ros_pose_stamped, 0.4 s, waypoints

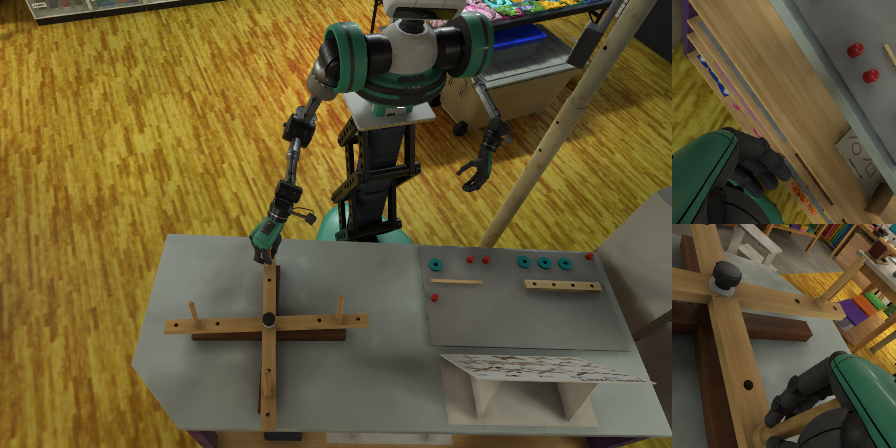R 391 -516 942, 10 -2 -99, 57 -82 7, 4, tips 14 37 124, 24 55 125, 6 58 124, -10 43 56, -22 42 51. L 238 218 946, 12 -90 -41, -59 -40 70, 52, tips 15 -13 124, 21 -80 125, 4 -81 125, -12 -80 121, -27 -83 110. Base. Camera 1087 -604 2077, -55 23 -80, 28 96 8
right_pose: {position: {x: 0.3910, y: -0.5160, z: 0.9424}, orientation: {x: 0.953, y: 0.298, z: 0.045, w: 0.024}}
right_gripper: {position: 0.0044}
right_thumb: {thumb_x: 0.0137, thumb_y: 0.0367, thumb_z: 0.1236}
right_index: {index_x: 0.0239, index_y: 0.0546, index_z: 0.1248}
right_middle: {middle_x: 0.0062, middle_y: 0.0576, middle_z: 0.1245}
right_ring: {ring_x: -0.0098, ring_y: 0.0430, ring_z: 0.0560}
right_little: {little_x: -0.0220, little_y: 0.0421, little_z: 0.0508}
left_pose: {position: {x: 0.2376, y: 0.2182, z: 0.9459}, orientation: {x: 0.808, y: -0.230, z: 0.217, w: 0.498}}
left_gripper: {position: 0.0524}
left_thumb: {thumb_x: 0.0153, thumb_y: -0.0133, thumb_z: 0.1241}
left_index: {index_x: 0.0207, index_y: -0.0805, index_z: 0.1250}
left_middle: {middle_x: 0.0037, middle_y: -0.0809, middle_z: 0.1250}
left_ring: {ring_x: -0.0123, ring_y: -0.0804, ring_z: 0.1213}
left_little: {little_x: -0.0272, little_y: -0.0831, little_z: 0.1097}
base: {forward: 0.0000, left: 0.0000, turn_left: 0.000}

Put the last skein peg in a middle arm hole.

right_pose: {position: {x: 0.3929, y: -0.5159, z: 0.9483}, orientation: {x: 0.953, y: 0.302, z: 0.013, w: 0.005}}
right_gripper: {position: 0.0000}
right_thumb: {thumb_x: 0.0177, thumb_y: 0.0549, thumb_z: 0.1176}
right_index: {index_x: 0.0220, index_y: 0.0476, index_z: 0.1219}
right_middle: {middle_x: 0.0052, middle_y: 0.0498, middle_z: 0.1206}
right_ring: {ring_x: -0.0099, ring_y: 0.0428, ring_z: 0.0559}
right_little: {little_x: -0.0213, little_y: 0.0413, little_z: 0.0514}
left_pose: {position: {x: 0.2384, y: 0.2174, z: 0.9459}, orientation: {x: 0.808, y: -0.230, z: 0.216, w: 0.497}}
left_thumb: {thumb_x: 0.0150, thumb_y: -0.0127, thumb_z: 0.1241}
left_index: {index_x: 0.0207, index_y: -0.0803, index_z: 0.1250}
left_middle: {middle_x: 0.0037, middle_y: -0.0815, middle_z: 0.1250}
left_ring: {ring_x: -0.0122, ring_y: -0.0803, ring_z: 0.1215}
left_little: {little_x: -0.0275, little_y: -0.0825, little_z: 0.1095}
base: {forward: 0.0000, left: 0.0001, turn_left: 0.000}
